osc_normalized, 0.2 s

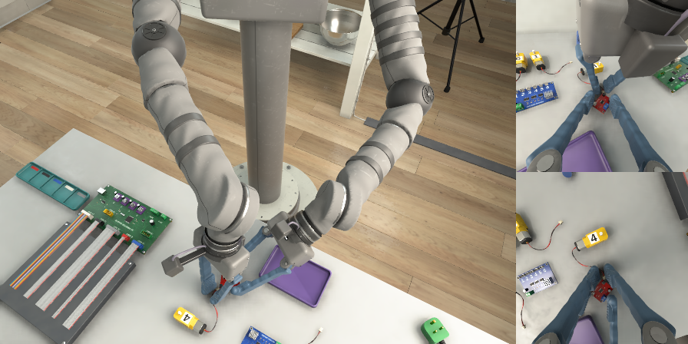R 719 -34 15, 20 -16 -97, -62 -78 0, 10. L 692 6 24, 45 -73 -51, -85 -52 0, 31. Camera 957 89 724, -61 -8 -79, -11 99 -1

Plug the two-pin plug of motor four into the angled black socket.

[-0.006, -0.007, 0.003, 0.000, 0.000, 0.000, 0.84, 0.000, 0.000, 0.000, 0.000, 0.000, 0.000, 1.00]
